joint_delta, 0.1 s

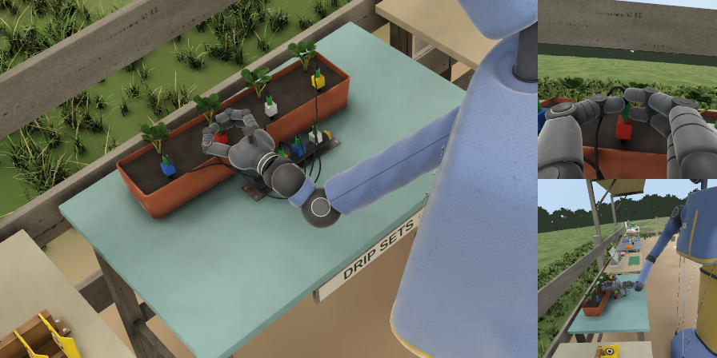R joints 23 32 -66 91 69 -28 116, 868 -271 166, 96 -28 0, -28 -96 1, 1, tips 0 -15 156, 15 5 159, -15 12 159. Torso joints 916. Base. Camera -219 844 1622, 44 -52 -73, -82 -56 -10

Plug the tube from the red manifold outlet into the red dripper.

R500500500500500500500499t500520487i500484489m500481490 B500500500
